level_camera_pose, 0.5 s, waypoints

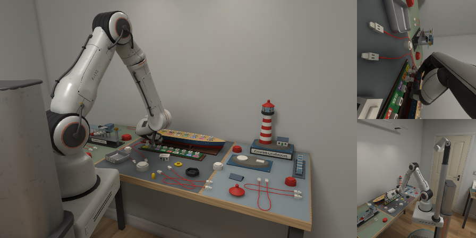R -141 484 1235, 28 68 68, -89 -9 45, 5, tips 25 47 155, 25 86 157, 9 61 105, -14 57 94, -31 55 85. Base. Camera 534, -1 29 96, 100 2 0
R465621559528568568411491545005t500500500i500500500m500500500r500500500l500500500 B500500500

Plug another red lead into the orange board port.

R465622559528568568411491545000t500507500i501490500
